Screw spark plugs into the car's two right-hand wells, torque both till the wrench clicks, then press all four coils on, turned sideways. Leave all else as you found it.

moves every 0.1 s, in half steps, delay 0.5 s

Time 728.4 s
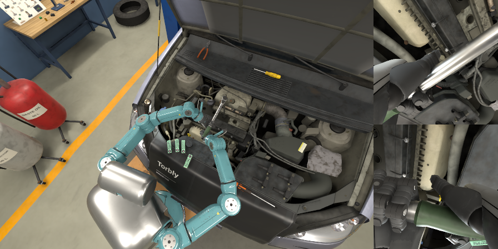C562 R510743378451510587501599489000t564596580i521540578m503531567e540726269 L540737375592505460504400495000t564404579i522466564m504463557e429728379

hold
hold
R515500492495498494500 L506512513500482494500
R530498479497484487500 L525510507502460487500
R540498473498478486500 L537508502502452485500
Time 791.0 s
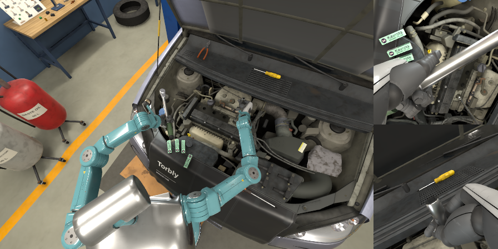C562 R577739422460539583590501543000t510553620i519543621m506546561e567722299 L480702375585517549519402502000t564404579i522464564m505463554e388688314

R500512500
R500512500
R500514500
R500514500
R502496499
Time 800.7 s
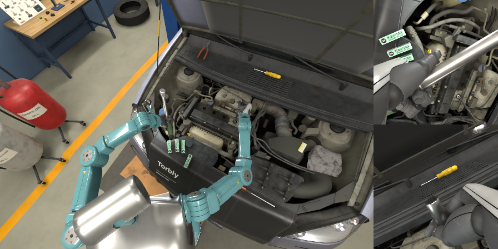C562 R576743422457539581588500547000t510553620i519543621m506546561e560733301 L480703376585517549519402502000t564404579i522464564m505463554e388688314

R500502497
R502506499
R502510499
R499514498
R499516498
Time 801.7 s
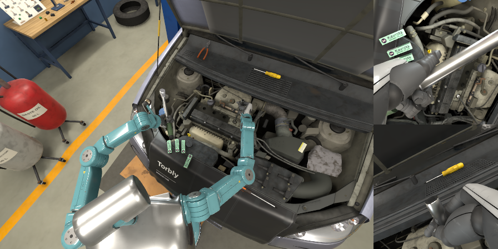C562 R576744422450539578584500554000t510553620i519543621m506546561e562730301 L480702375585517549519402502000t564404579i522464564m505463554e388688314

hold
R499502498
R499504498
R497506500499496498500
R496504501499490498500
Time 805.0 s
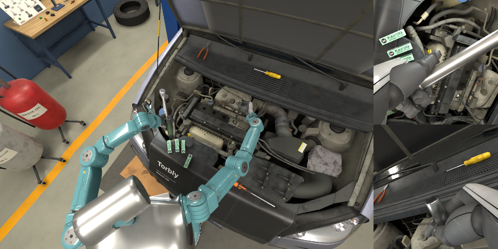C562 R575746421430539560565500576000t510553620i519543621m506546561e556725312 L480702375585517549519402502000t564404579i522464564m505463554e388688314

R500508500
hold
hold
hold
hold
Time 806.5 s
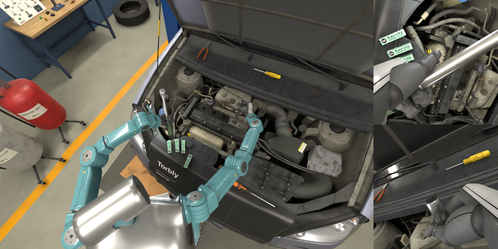C562 R575747421430539560565500576000t510553620i519543621m506546561e555725313 L480702375585517549519402502000t564404579i522464564m505463554e388688314

hold
hold
R502510493503502500500t520527483i503483490
R502512485506504500500t518520489i502489494
R502514472507506499500t516515494i501493497
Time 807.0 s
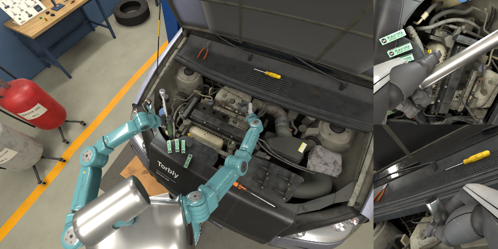C562 R575747421430539560565500576000t510553620i519543621m506546561e555725313 L480702375585517549519402502000t564404579i522464564m505463554e388688314

R501518462508506501500t514511495i500496498e529542432
R500520455510506502500t513509497i500497499e527538428
R500522452511506504500t513507498i500499500e519536430
R500524452511504504500t513506499i500500501e510538435
R500526452510504502500t513505499e502538442
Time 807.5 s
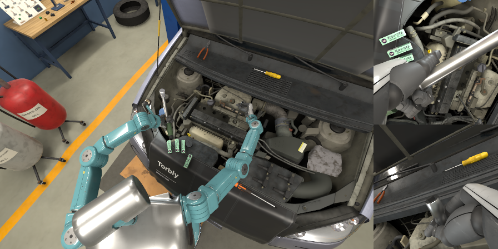C562 R575747419431538562567498575000t510553620i519543621m506546561e556727310 L480702375585517549519402502000t564404579i522464564m505463554e388688314

R499528453510504502500t512504499i499500500e495540446
R500526455511506504500t512505499e488542450
R501526456511506504500t512505499e483544454
R500524460510506502500i500501501e480540462
R501520470508504503500t512505499e481532472
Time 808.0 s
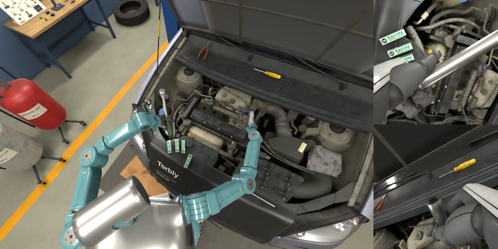C562 R576749408435532569571492570000t509552620i518544622m506546561e563736292 L480702375585517549519402502000t564404579i522464564m505463554e388688314

R501514480505504503500
R499510490
hold
hold
hold
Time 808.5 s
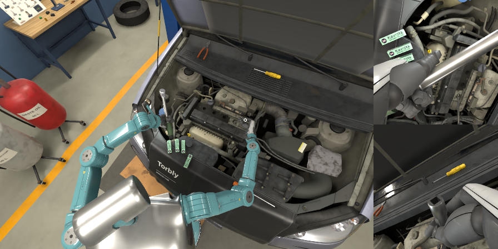C562 R577754397439525575575487565000t509551621i518544622m506546561e561745279 L480702375585517549519402502000t564404579i522464564m505463554e388688314

hold
R502496499500500500500
hold
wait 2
R500496497500500500500
hold
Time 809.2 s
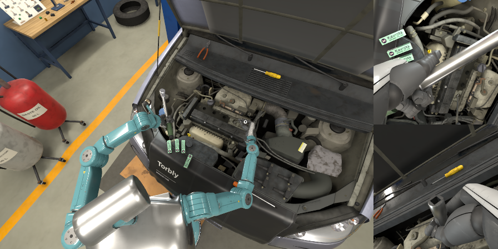C562 R577755395439523576576487564000t509551621i518546623m506546562e560747277 L480702375585517549519402502000t564404579i522464564m505463554e388688314

hold
Rt511505498i501499500
Rt511504499
R500500500t504501499i501500500 L497498500
R500500500t497499499i501501501 L497498503501498502500
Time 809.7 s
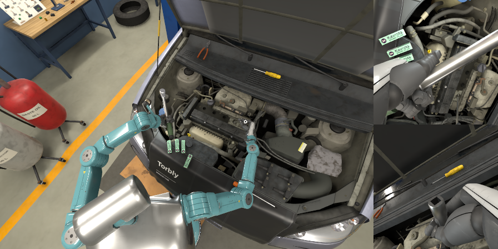C562 R577754395439523576575487565000t509551621i518546623m506546562e561747276 L480702376585517549519402502000t564404579i522464564m505463554e388688314

Rt497498499i502502501 L492500507503496500500e489490496
Rt498497499i501503501 L488500511506494500500e487486498
Rt499497500i500502500 L483500514506492500500e483488496
Rt500497500i499506501 L483500517507490499500e487488498
R502502493t504488503i498514501m500500502 L483500517507490499500e486486496
R507506486501500502500t506481503i497525500m500498508 L485500516507490499500e489486496
R514504477t506478503i495528498m500499507 L483500517504490499500e489490496
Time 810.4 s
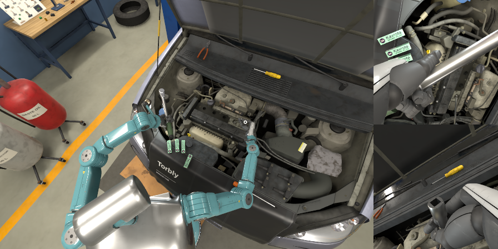C562 R577754395439523576575487564000t507548620i521548625m506546562e561747276 L479703377585516551518402501000t564404579i522464564m505463554e387687314

R522496470t504479501i497522499m500500506 L483500517504490499500e488488495
R529488464t502485501i498510501m500500505 L483502517506490500500e492490497
R533480458t501492501i499502501m500499504 L485500516507490499500e493494498
R533466455t501497500m500499503 L485502516506490498500e490502498
R534446457t501499500 L483502517504490499500e493500498
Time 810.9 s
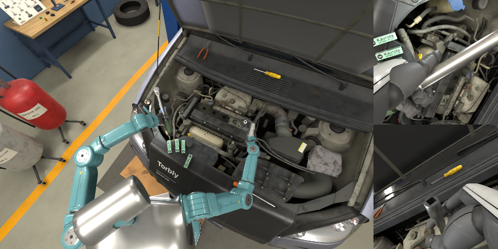C562 R578755393439523576575487564007t511532623i518565625m506544567e560748276 L475703382580510559514401497000t564404579i522464564m505463554e383685313

R530426461500500500500 L483502517506490500500e496496498
R518412466499500498500 L483502517507490499500e493500498
R494408478495500497500 L485500516506490498500e493502498
R463414495491500492500 L483502517504490499500e497504500
R438426509488500489500e544396477 L483502517506490500500e497502500
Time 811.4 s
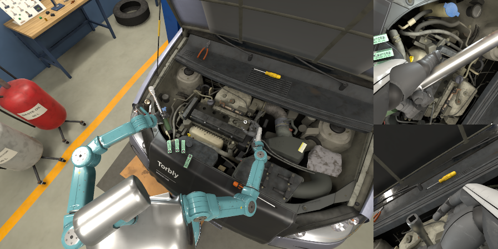C562 R586749383439523576575487564031t514515624i515579626m506543574e563746268 L470704387575504566511401494000t564404579i522464564m505463554e381685313

R422438518485498489500e529420496 L486500517506490500500e499500498
R416444520486498491500e515456514 L488500516504492499500e499500498
R413440523485500489500 L486500515504492499500e496502498
R409436524484502488500 L485502516504490499500e496506498
R408430525483502486500 L485502516506490500500e499502498
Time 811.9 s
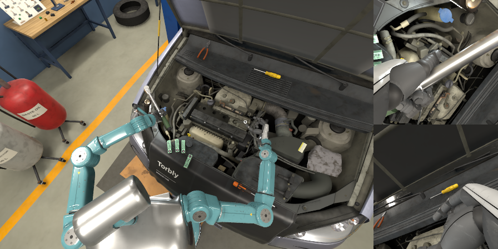C562 R584728378441529575575487565032t515514624i515579626m506543574e574728258 L466705392569498573508401490000t564404579i522464564m505463554e379686313

R408432525483500486500 L486502517504490499500e502500499
R409436524483500486500 L486500517504490499500
R415442521484500488500 L488500516504492499500
R434454515488500492500 L491500511504494502500
R457468511492500494500 L492500507501494502500
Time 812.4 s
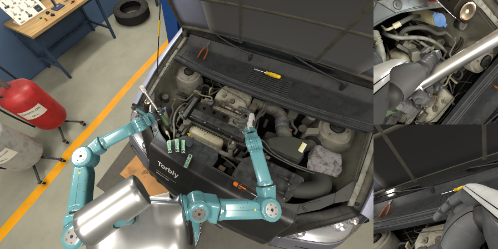C562 R561712384445546569574488567032t515514624i515579626m506543574e578715262 L462706397562492578505401486000t565404579i522464564m505463554e378687313

R480484504
hold
hold
hold
Rt505502501i500504500m500500501
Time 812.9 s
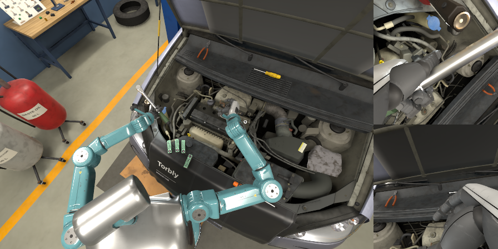C562 R541698389450561562573490568032t515514624i515579626m506543574e578700280 L458707401556488582504402482000t565404579i522464564m505463554e379689313

Rt530517498i502515499m500499515
Rt550540486i505542489m498528545
Rt547559468i508551479m497581544
Rt519567456i508539479m499601513
Rt489555462i507520485m501576486
Rt483532477i504509492m501533482
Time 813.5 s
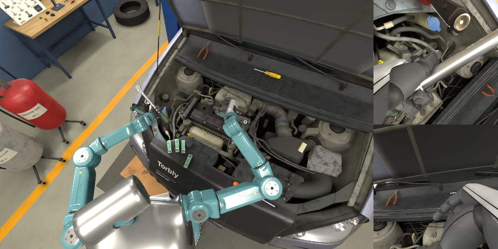C562 R539697389451562562572489568032t518515625i515582626m506543575e578698283 L458707402555488582504402483000t565404579i522464564m505463554e379689313

Rt490511493i502501499m500508494
Rt497501499i499484509m500492505
Rt502497503i498460512m500468512
Rt503496503i497451503m501448507
Rt506494505i498462494m501451496
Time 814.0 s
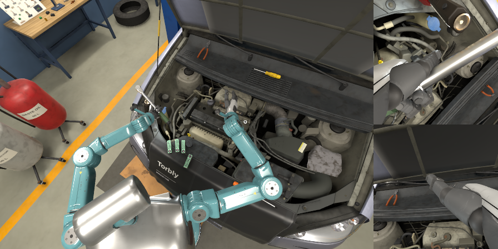C562 R539697389451562562572490568028t565598577i525638603m504644611e578698283 L458707402555488582504402483000t565404579i522464564m505463554e379689313

Ri499482494m500472493
Rt503496503i500493496
Rt501498501m500496498
hold
hold
